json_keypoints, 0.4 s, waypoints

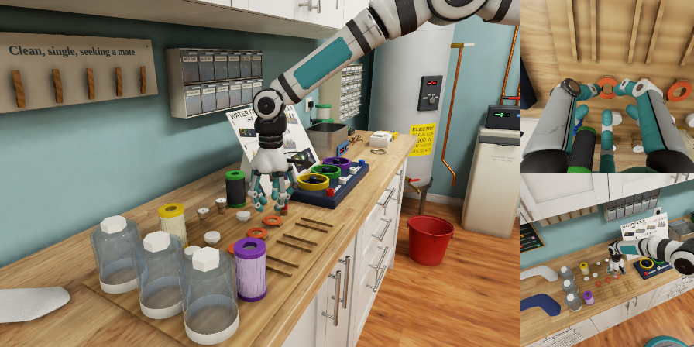R 672 342 74, 0 0 -100, 64 77 0, 46, tips 0 -29 147, 28 -9 147, 24 33 147, -13 18 147, -39 -12 147. Base. Camera 168 903 416, 66 -68 -33, -72 -69 -3
{"arm": {"points": [672.5, 342.5, 193.6, 651.3, 316.7, 73.8, 693.5, 367.0, 73.5], "thumb": [0.0, -29.2, 146.8], "index": [28.0, -9.0, 146.5], "middle": [24.1, 32.9, 146.7], "ring": [-13.5, 18.1, 146.8], "little": [-38.5, -12.5, 146.9]}, "base": [0.0, 0.0, 0.000]}

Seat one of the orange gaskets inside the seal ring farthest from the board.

{"arm": {"points": [672.5, 342.2, 176.9, 646.9, 313.6, 56.9, 698.5, 370.3, 56.9], "thumb": [0.0, -36.2, 146.8], "index": [35.0, -11.0, 146.5], "middle": [21.1, 29.9, 146.8], "ring": [-21.5, 29.1, 146.8], "little": [-34.5, -11.5, 146.9]}}
